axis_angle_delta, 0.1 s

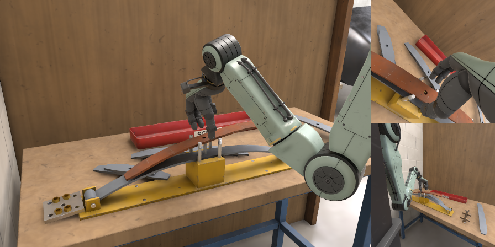R 538 -91 172, -9 -15 -98, 85 -52 0, 65, tips 19 14 148, 31 98 150, 8 98 150, -14 48 79. Base. Camera 85 653 516, 53 -77 -35, -82 -57 0

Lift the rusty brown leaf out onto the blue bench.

position: -0.1 -0.1 -1.4; rotation: -0.54 0.84 0.00 0.4; gripper: 5.5; thumb: 0.0 0.4 0.0; index: 0.0 -0.5 0.0; middle: 0.0 -0.5 0.0; ring: 0.0 0.0 0.0
base: 0.0 0.0 0.0
